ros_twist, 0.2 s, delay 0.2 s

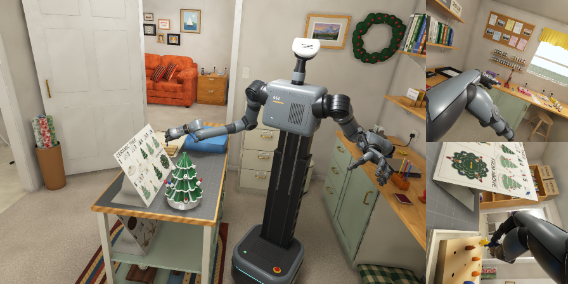R 298 -693 113, 3 -75 -66, 94 -20 28, 1, tips 16 32 123, 24 55 125, 6 45 65, -13 42 58. L 369 420 338, 83 -33 -46, -46 -86 -22, 96, tips 17 13 122, 29 -106 123, 6 -107 125, -18 -107 121. Base. Camera 1453 451 836, -75 -51 -41, -58 81 5

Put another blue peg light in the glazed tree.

right_twist: {linear: {x: 0.135, y: 0.209, z: 0.095}, angular: {x: -0.15, y: -0.33, z: 1.15}}
right_gripper: {position: 0.000}
right_thumb: {thumb_x: 0.000, thumb_y: 0.000, thumb_z: 0.000}
right_index: {index_x: 0.000, index_y: 0.000, index_z: 0.000}
right_middle: {middle_x: 0.000, middle_y: 0.000, middle_z: 0.000}
right_ring: {ring_x: 0.000, ring_y: 0.000, ring_z: 0.000}
left_twist: {linear: {x: 0.000, y: 0.000, z: 0.000}, angular: {x: 0.00, y: 0.00, z: 0.00}}
left_gripper: {position: 0.096}
left_thumb: {thumb_x: 0.000, thumb_y: 0.000, thumb_z: 0.000}
left_index: {index_x: 0.000, index_y: 0.000, index_z: 0.000}
left_middle: {middle_x: 0.000, middle_y: 0.000, middle_z: 0.000}
left_ring: {ring_x: 0.000, ring_y: 0.000, ring_z: 0.000}
cmd_vel: {linear: {x: 0.000, y: 0.000}, angular: {z: 0.00}}
